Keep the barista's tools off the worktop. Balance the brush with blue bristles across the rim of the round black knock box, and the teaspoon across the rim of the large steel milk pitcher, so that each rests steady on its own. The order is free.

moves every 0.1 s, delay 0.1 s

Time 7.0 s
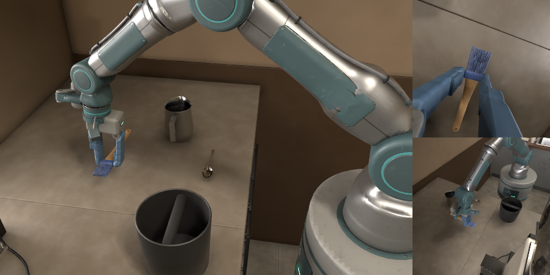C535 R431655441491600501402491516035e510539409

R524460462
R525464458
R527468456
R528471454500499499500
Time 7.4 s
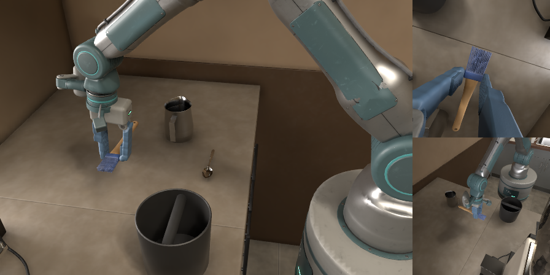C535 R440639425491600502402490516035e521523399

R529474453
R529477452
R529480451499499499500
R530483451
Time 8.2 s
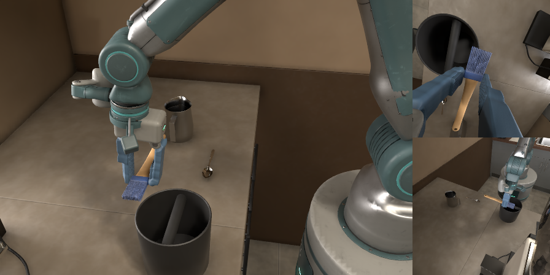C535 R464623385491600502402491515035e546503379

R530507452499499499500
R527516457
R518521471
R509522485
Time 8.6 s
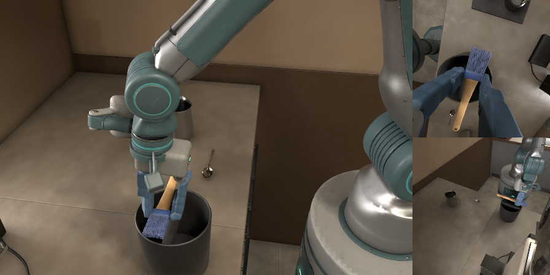C535 R476627367491600502401491514035e553500372

R503515496499500500500
hold
hold
hold
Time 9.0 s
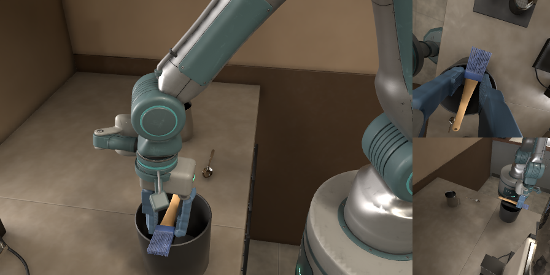C535 R477632365491600501401491514035e551501371

hold
hold
hold
R501500502
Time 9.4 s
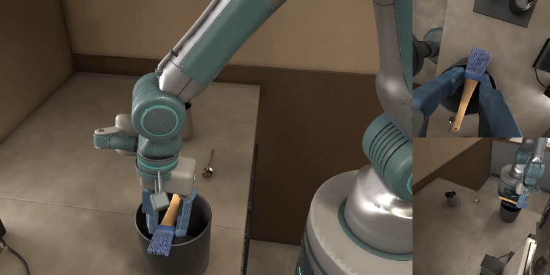C535 R477632365491600501401491514035e551501371

hold
R501499501
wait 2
R501500501
R501502501500499500500
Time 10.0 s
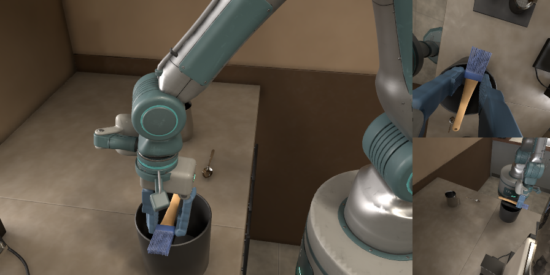C535 R477632365491600501401491514035e550501371

R502503502
R502504502500499500500
R502504502
R501504501
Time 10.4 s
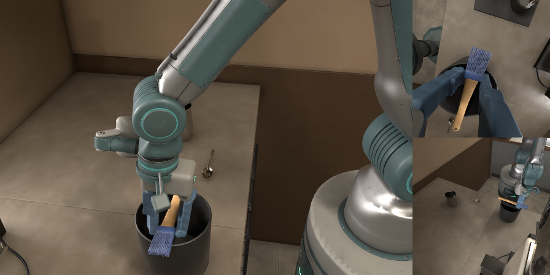C535 R477634366491600501401491513035e549502371

R501503500
R501504500
R501503500
R501502501
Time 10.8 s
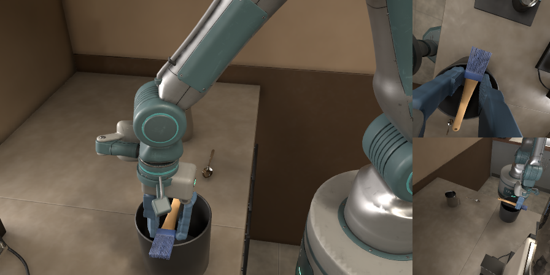C535 R477636366491600501401491513035e548502371

R502501501
R501499500
hold
hold
R502499501
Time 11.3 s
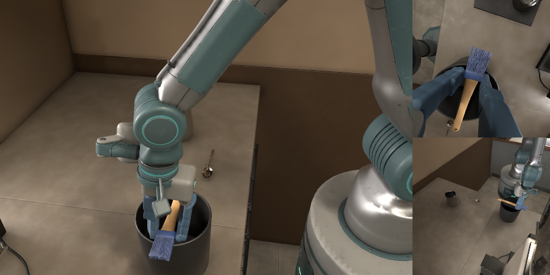C535 R477637366491600501401491513035e547502371

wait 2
R501498500
R501498500500500500510
R501498501500499500505
hold
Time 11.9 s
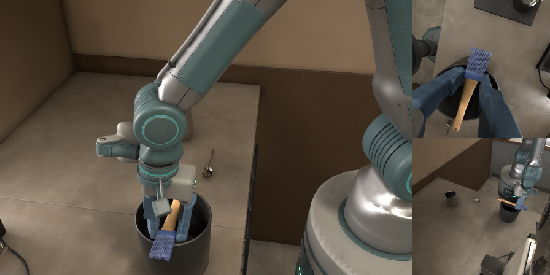C535 R477637366491600501401491513040e547502371

R501499500500500500500
R501499500
hold
hold
R501497500
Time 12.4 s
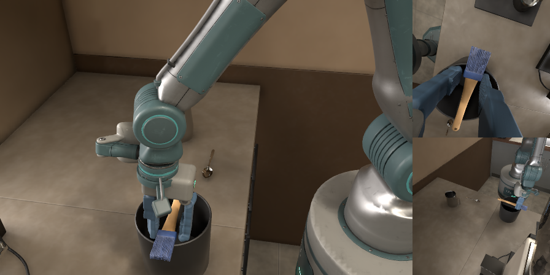C535 R477637366492600501401492512040e547502371

R500495500500500500507
R499493501
R499491501
R501484503
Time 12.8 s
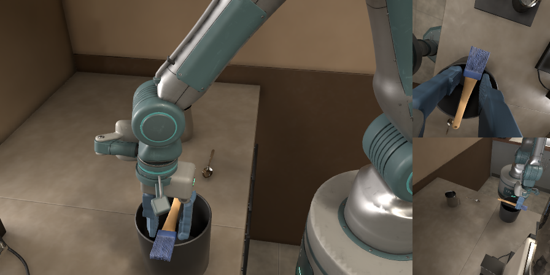C535 R476635366492600501401492512042e548502371

R503476508
R507474523
R511478538500500501490
R513486549500501500500
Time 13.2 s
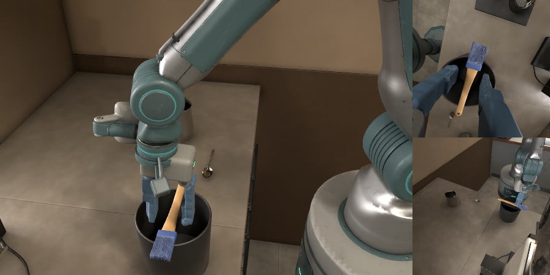C535 R477627370491600501401491512047e554500373

R513492552
R513498553
R514502553
R514506553
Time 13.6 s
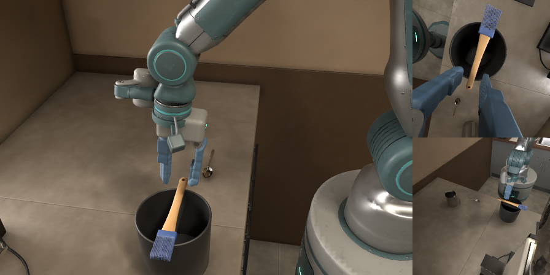C535 R482623390491600500401491513037e560498379

R514509552501501501500
R513513551
R513516550
R512520549
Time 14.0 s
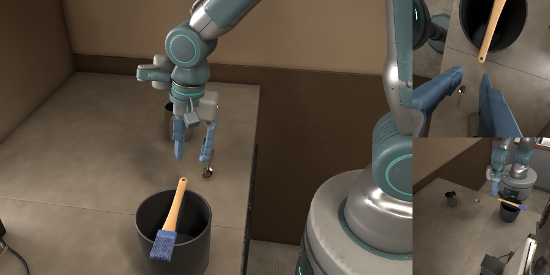C535 R487627412490600500401490514037e559499386

R512524547
R512528545502501500500
R511532541
R509538536
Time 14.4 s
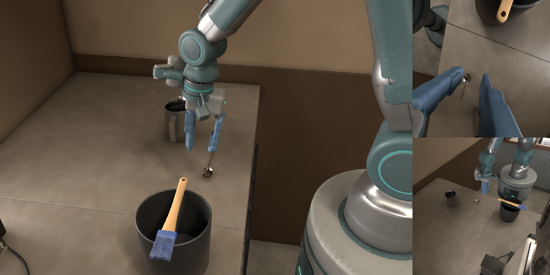C535 R492637432490600500402490514037e553503396

R508543530
R506546522
R505545515
R503537507
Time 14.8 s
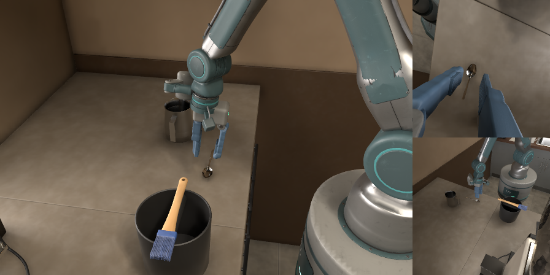C535 R495654445490600500402490515037e544511410

R501526502
R501513499
R501504499
hold
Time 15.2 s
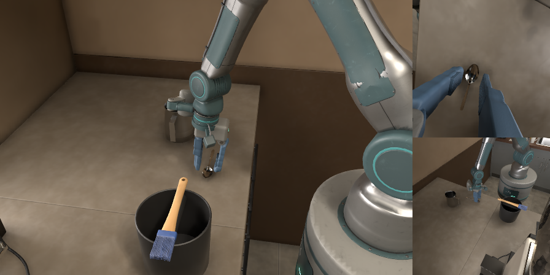C535 R495666447490600501402490515037e537518417

hold
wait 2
R501498498
R501498497
hold
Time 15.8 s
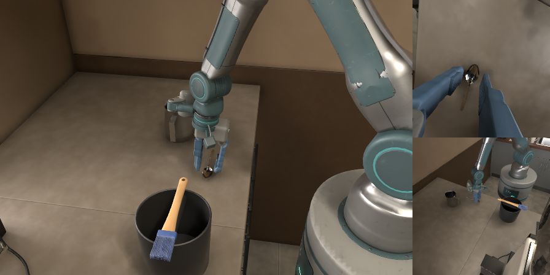C535 R495666447490599502402490515037e537518417

hold
hold
R501500499500501501500
R501502497
R501503496500501500500
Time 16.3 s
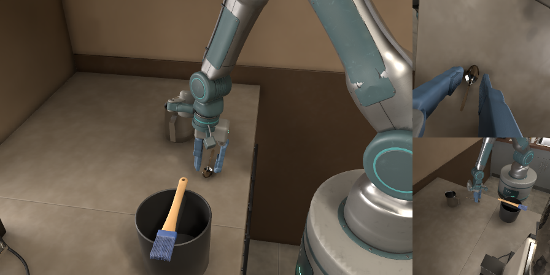C535 R495666447490599502402490515037e537518416

R500503496500501500500
R500503497
R501504498
R502504499
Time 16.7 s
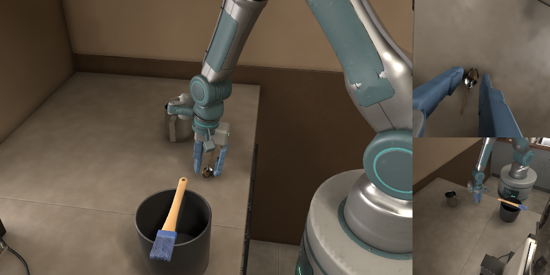C535 R495668446490599502402489516037e536519417

R501504499
R501504499
R501504499
R501504499
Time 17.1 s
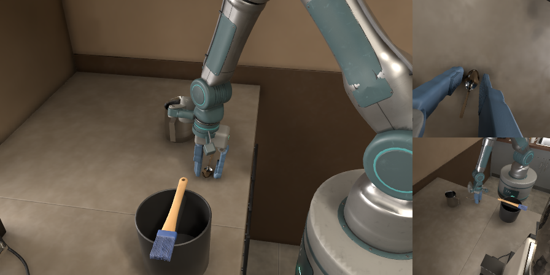C535 R495670446490599501402490516037e535520418

R501503499
R501502499
R501499499
hold
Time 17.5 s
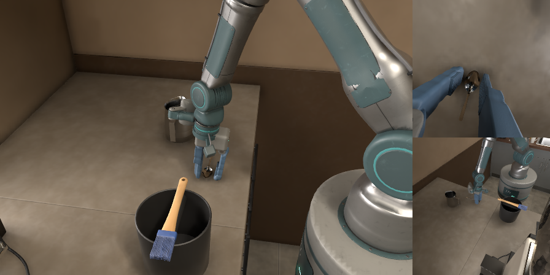C535 R495672446490599502402490516037e534521419

hold
hold
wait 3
R500499499500501501478
hold
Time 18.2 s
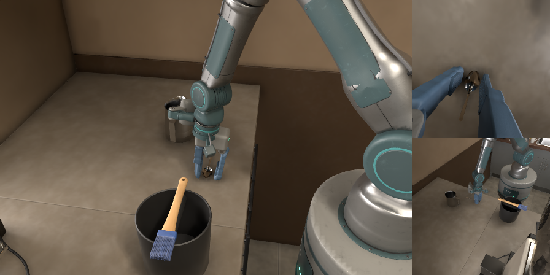C535 R495672446490599501402490516037e534521419

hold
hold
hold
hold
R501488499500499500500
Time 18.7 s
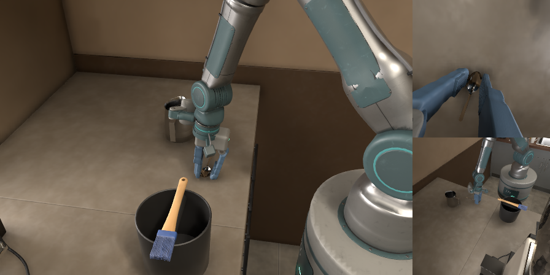C535 R495672446489599501402489517027e534521419

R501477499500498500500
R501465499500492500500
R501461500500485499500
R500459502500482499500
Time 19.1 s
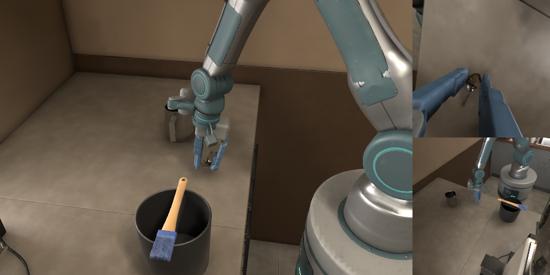C535 R495662446489599501401489510029e539516415

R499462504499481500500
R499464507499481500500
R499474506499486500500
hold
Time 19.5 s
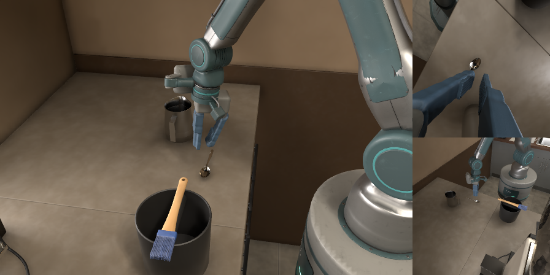C535 R494646448489599497402489483015e547509410

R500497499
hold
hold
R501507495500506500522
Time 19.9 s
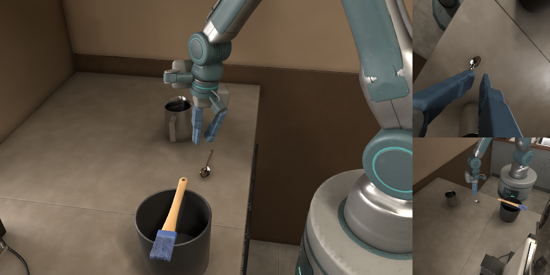C535 R494645449490599496403489481015e548509409

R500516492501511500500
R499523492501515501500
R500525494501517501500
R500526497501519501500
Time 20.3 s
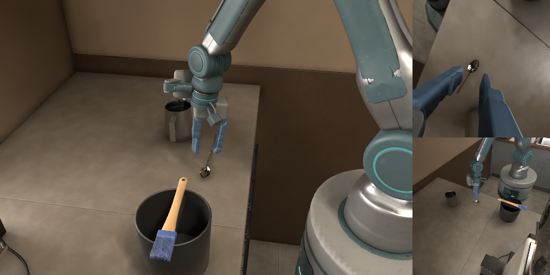C535 R494652446489599499401489497037e545510410

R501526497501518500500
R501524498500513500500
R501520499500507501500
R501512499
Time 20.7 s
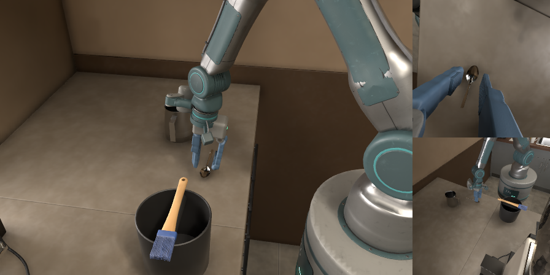C535 R494663446489599501402489518037e539515414

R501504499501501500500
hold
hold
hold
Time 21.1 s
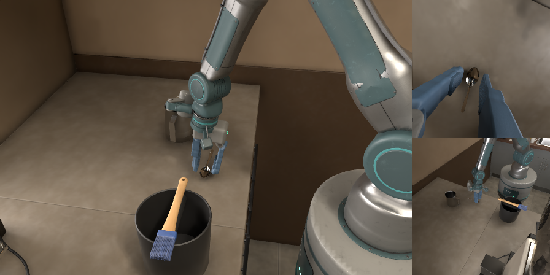C535 R494666446489599502403488520037e537517416

R500501499
R500503499
R500504499
R501504499
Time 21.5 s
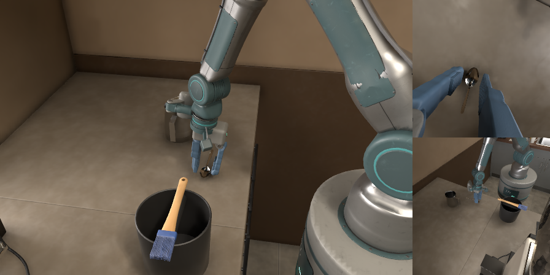C535 R494667446489599502403488520037e536518416

R501505498
R501505498
R501504499
R501504499
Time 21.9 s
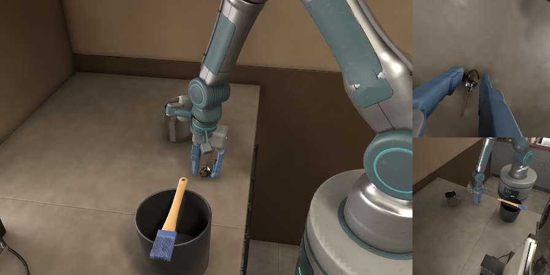C535 R494669446489599502403488520037e535520417

R501504499
R501503499
R501502499
R501502499
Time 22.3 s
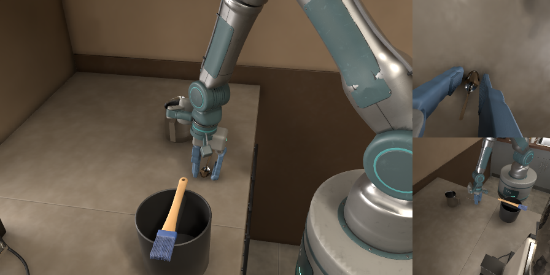C535 R494671446489599502403488520037e534521418

R501502499
R501499499
hold
hold
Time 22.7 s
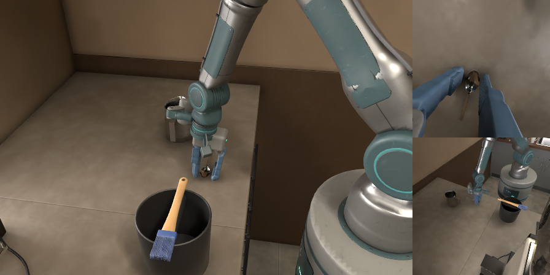C535 R494671446489599502403489520037e533521418

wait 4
R501500499
hold
R500500499500500500478
hold
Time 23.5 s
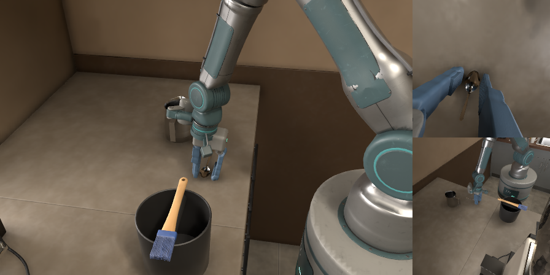C535 R494671446489599502403489520037e533521418

R500500499
hold
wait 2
R501488499500499501500
R501476499500497501500
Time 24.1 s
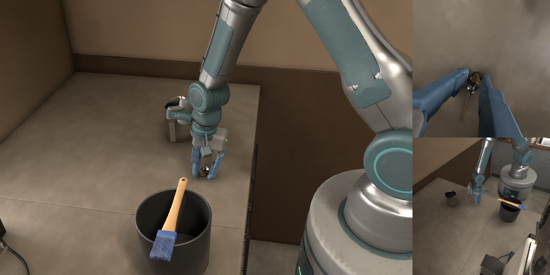C535 R494672446489599502403489520027e533521418

R501464500500492500500
R501459501500485500500
R500458503499482500500
R500460505499481500500
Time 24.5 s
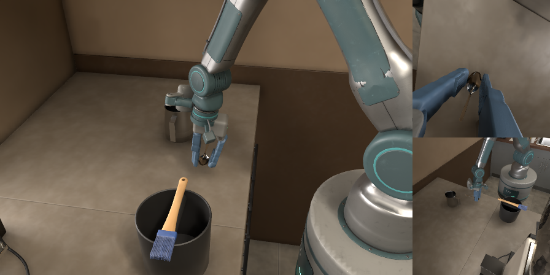C535 R494659446488599501401488508027e541514413

R499462507499481499500
R498463509500481499500
R498465511500481500500
R498468514499481500500
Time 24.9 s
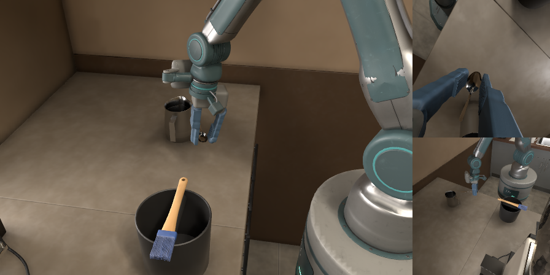C535 R493643449489599497402488481027e548508409

R497471517499481500500
R496473521499481500500
R496477524500481500500
R495481527500481499500
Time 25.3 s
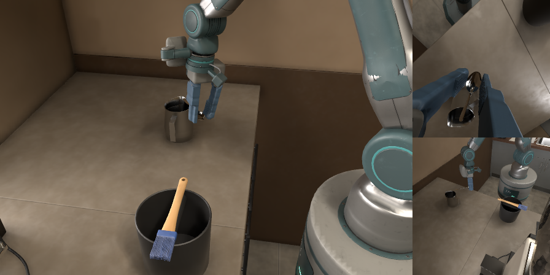C535 R491631457490599493411488456027e551507409

R494488530500481499500
R493494533500481500500
R493501534500481500500
R494508534500481500500
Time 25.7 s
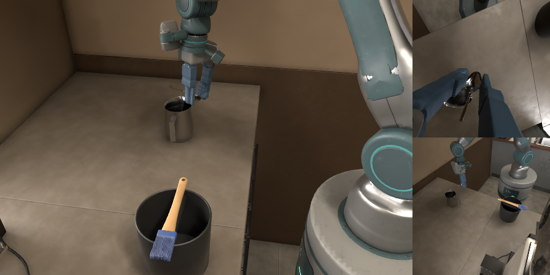C535 R488626470493599490427488433027e548512417

R494517531500481500500
R495524527500483500500
R497525517501488500500
R499522507501493500500
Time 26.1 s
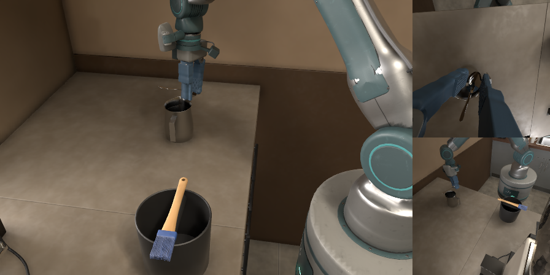C535 R486633483497599487447487416027e542522428

R501512501
R501503499
hold
hold
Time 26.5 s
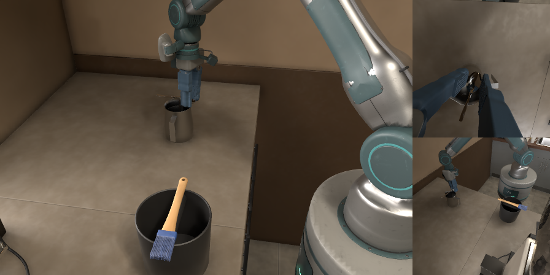C535 R485639486498599488453488413027e540525431

hold
R502501499
R503503499
R503504499
R502504498
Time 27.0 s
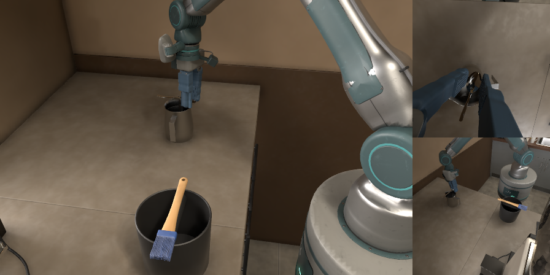C535 R485640486498599488453488413027e540526431

R501505498
R501504499
R501503499
R501501499
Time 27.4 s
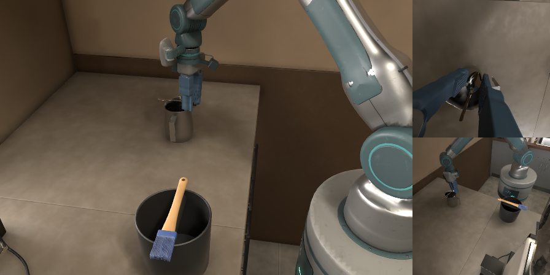C535 R486643485498599487453488413027e539526432

R501501499
R501500499
R501498499
hold
hold
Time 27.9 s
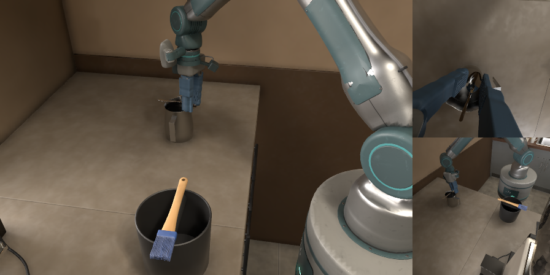C535 R486643486498599488453488413027e539527432

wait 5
R501498498500500500510
R501498498500500500504
hold
hold
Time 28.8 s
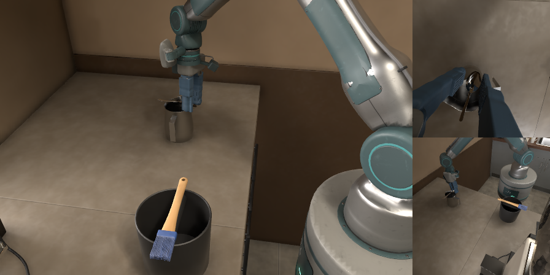C535 R486643485498599487453488413037e539527432

hold
hold
R501498499
R501497498
